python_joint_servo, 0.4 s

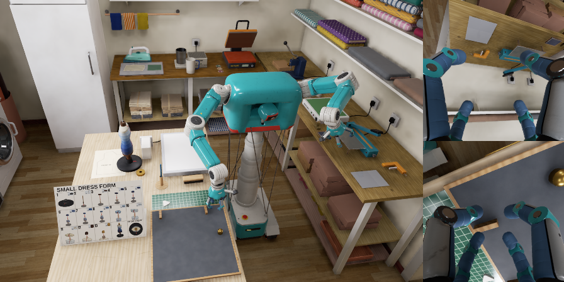R joints 74 52 -81 59 95 -76 87, 578 -372 91, -1 0 -100, 40 -92 0, 39, tips 0 -26 123, 26 0 123, 0 26 123, -26 0 123. L joints 121 40 -110 75 -66 114 -71, 474 261 375, -23 59 -77, -48 -76 -44, 84, tips 0 48 123, 49 0 123, 0 -49 123, -49 0 123. Torso joints 458. Base. Camera 1595 -618 1257, -79 16 -60, 17 98 4
right.servo_j([1.291, 0.902, -1.418, 1.026, 1.655, -1.318, 1.527])
right.gripper.move(0.039)
right.move_thumb(0.000, -0.026, 0.123)
right.move_index(0.026, 0.000, 0.123)
right.move_middle(0.000, 0.026, 0.123)
right.move_ring(-0.026, 0.000, 0.123)
left.servo_j([2.110, 0.704, -1.920, 1.304, -1.152, 1.996, -1.234])
left.gripper.move(0.084)
left.move_thumb(0.000, 0.048, 0.123)
left.move_index(0.049, 0.000, 0.123)
left.move_middle(0.000, -0.049, 0.123)
left.move_ring(-0.049, 0.000, 0.123)
torso.move(0.458)
base.move(0.000, 0.000, 0.000)

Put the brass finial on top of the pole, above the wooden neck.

right.servo_j([1.291, 0.862, -1.420, 0.974, 1.652, -1.304, 1.496])
right.gripper.move(0.038)
right.move_thumb(0.000, -0.026, 0.124)
right.move_middle(0.000, 0.027, 0.123)
left.servo_j([2.108, 0.703, -1.920, 1.304, -1.152, 1.995, -1.234])
left.gripper.move(0.085)
left.move_index(0.050, 0.000, 0.123)
left.move_middle(0.000, -0.050, 0.123)
